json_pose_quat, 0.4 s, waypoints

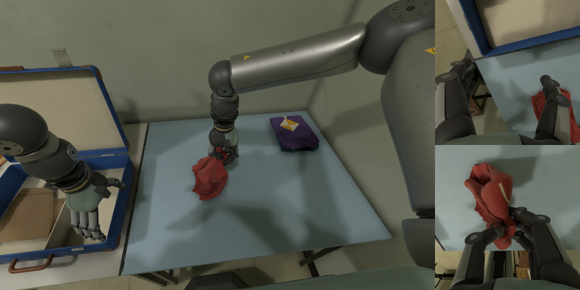R 520 -75 914, 0 -1 -100, 7 -100 1, 1, tips 0 -5 141, 23 4 144, 0 14 147, -23 2 142. L 369 266 931, 0 0 -100, 95 -30 0, 122, tips 0 71 145, 23 -69 147, 0 -69 147, -23 -69 147. Base. Head -7 49. Camera 133 -8 1431, 65 -8 -75, -12 -99 0
{"right": {"position": [0.520, -0.075, 0.914], "rotation": [0.004, 0.999, 0.033, -0.001], "gripper": 0.001, "thumb": [0.000, -0.005, 0.141], "index": [0.023, 0.004, 0.144], "middle": [0.000, 0.014, 0.147], "ring": [-0.023, 0.002, 0.142]}, "left": {"position": [0.369, 0.266, 0.931], "rotation": [0.000, 0.807, 0.590, 0.000], "gripper": 0.122, "thumb": [0.000, 0.071, 0.145], "index": [0.023, -0.069, 0.147], "middle": [0.000, -0.069, 0.147], "ring": [-0.023, -0.069, 0.147]}, "base": [0.000, 0.000, 0.000], "head": [-0.120, 0.851]}

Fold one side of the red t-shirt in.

{"right": {"position": [0.521, -0.075, 0.941], "rotation": [0.005, 1.000, 0.025, -0.003], "gripper": 0.000, "thumb": [0.000, 0.009, 0.133], "index": [0.023, -0.001, 0.141], "middle": [0.000, -0.002, 0.141], "ring": [-0.023, 0.000, 0.141]}, "left": {"gripper": 0.123, "index": [0.023, -0.068, 0.147], "ring": [-0.023, -0.068, 0.147]}, "head": [-0.119, 0.849]}
